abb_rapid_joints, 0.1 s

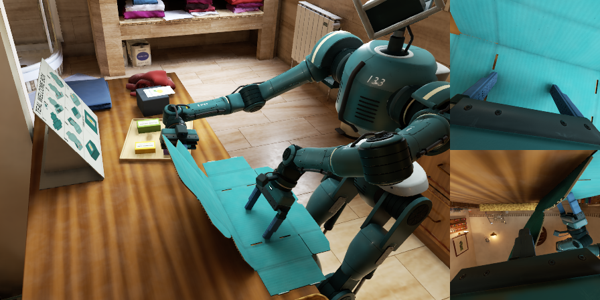R joints 52 23 -35 50 -63 78 -97, 599 -100 109, 5 97 -22, -98 1 -20, 0. L joints 100 28 -126 118 -128 62 -74, 450 106 18, 46 1 -89, 1 -100 0, 110. Torso joints 408. Base. Camera 831 822 778, -30 -78 -55, -94 34 3
T_ROB_R: MoveAbsJ [52.2,22.6,-34.7,50.2,-63.1,78.4,-97.4], vmax, fine, tool0;
T_ROB_R: g_MoveTo 0.0;
T_ROB_L: MoveAbsJ [100.2,27.6,-126.0,117.6,-128.3,62.0,-74.2], vmax, fine, tool0;
T_ROB_L: g_MoveTo 110.0;
Set_torso [408.4];
Set_base [0.0,0.0,0.0];

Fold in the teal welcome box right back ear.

T_ROB_R: MoveAbsJ [55.8,23.1,-38.0,47.6,-67.8,82.7,-107.7], vmax, fine, tool0;
T_ROB_L: MoveAbsJ [100.7,26.9,-125.1,110.7,-111.4,58.0,-87.6], vmax, fine, tool0;
Set_base [-0.1,-0.1,0.0];
